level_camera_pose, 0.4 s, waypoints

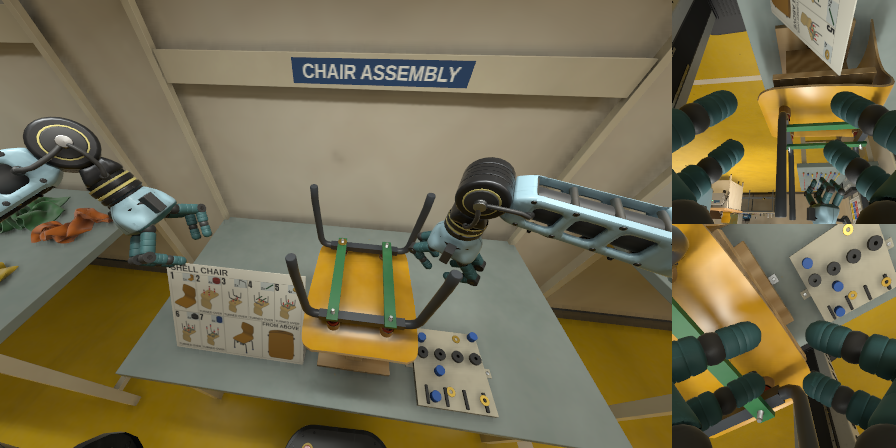R 222 405 280, 5 100 8, 78 1 -63, 23, tips 19 -20 109, 19 20 109, -19 20 109, -19 -20 109. L -276 336 275, 44 89 -11, 24 0 97, 54, tips 19 35 117, 19 -35 118, -19 -35 118, -19 35 118. Base. Camera 1503, 0 70 72, 100 0 0
R555601320505600508578501437023t500500500i500500500m500500500r500500500 L431584319544589489524500597054t500500500i500500500m500500500r500500500 B500500500

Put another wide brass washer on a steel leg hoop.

R579629318501600508599500490023r500501500 Lt500500499r500501500
